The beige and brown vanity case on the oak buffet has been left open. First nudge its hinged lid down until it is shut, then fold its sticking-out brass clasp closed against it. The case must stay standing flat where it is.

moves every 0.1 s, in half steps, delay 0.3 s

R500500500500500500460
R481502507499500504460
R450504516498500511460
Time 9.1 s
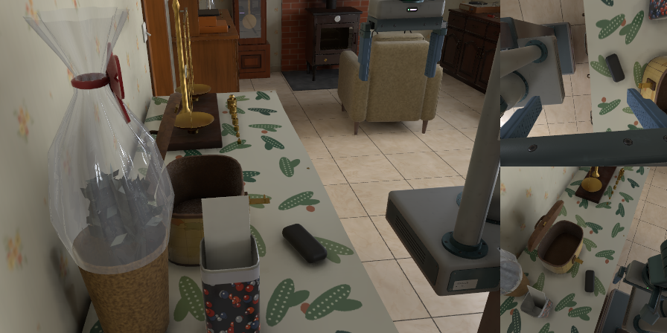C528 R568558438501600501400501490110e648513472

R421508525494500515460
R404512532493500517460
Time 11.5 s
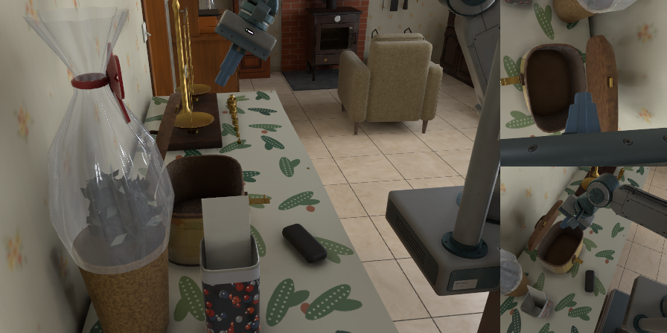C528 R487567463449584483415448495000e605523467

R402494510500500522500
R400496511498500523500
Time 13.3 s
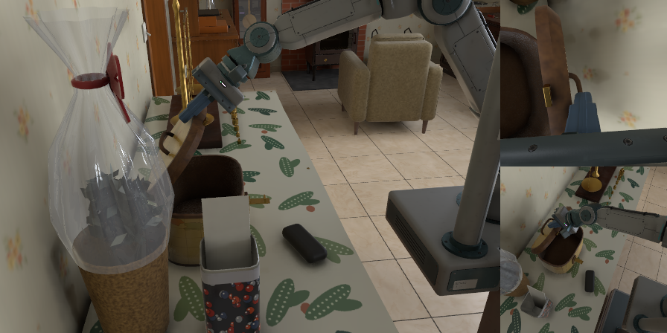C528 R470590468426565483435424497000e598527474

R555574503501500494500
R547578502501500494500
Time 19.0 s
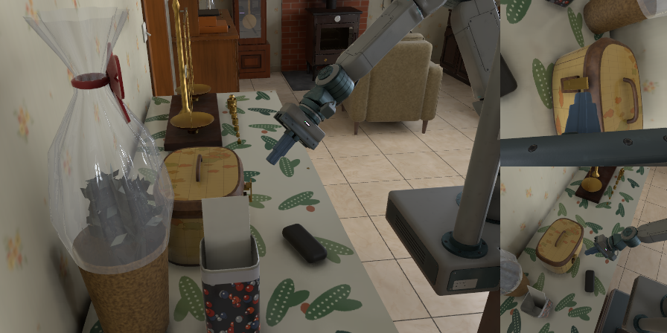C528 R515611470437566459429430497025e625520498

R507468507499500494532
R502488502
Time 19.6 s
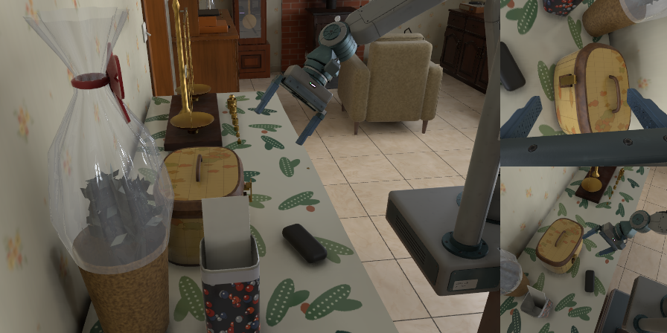C528 R518596473442571460423436497110e631515486

hold
hold
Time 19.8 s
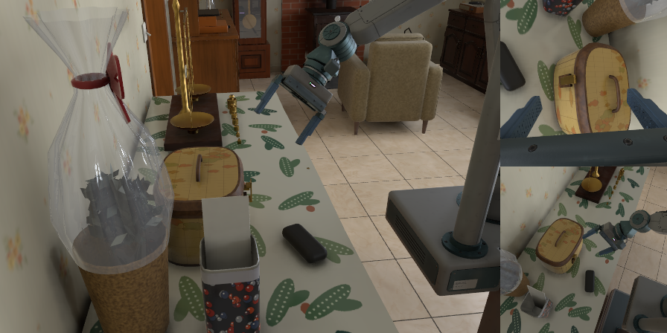C528 R518596473442571460423436497110e631515487

hold
hold
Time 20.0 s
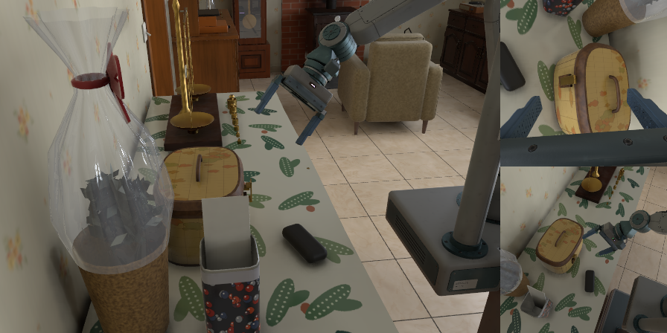C528 R518596473442571460423436497110e631515487

hold
hold
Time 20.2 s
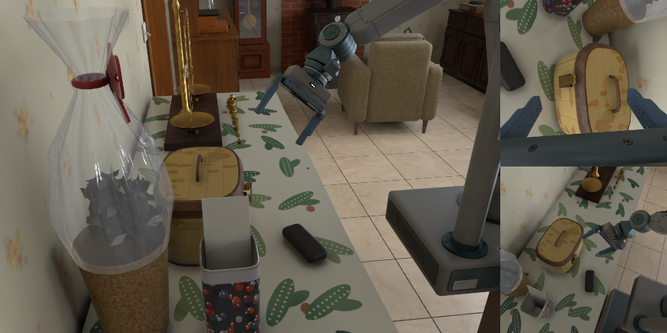C528 R518596473442571460423436497110e631516487

hold
hold
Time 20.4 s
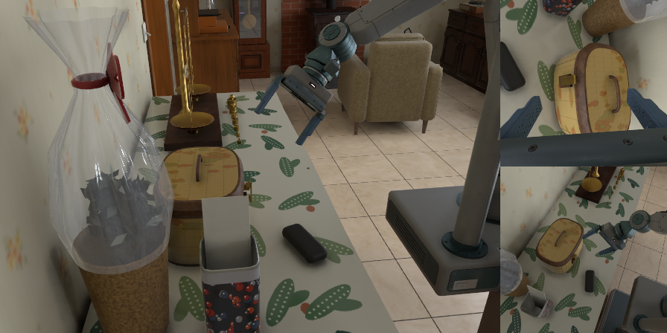C528 R518596473442571460423436497110e631516487

done
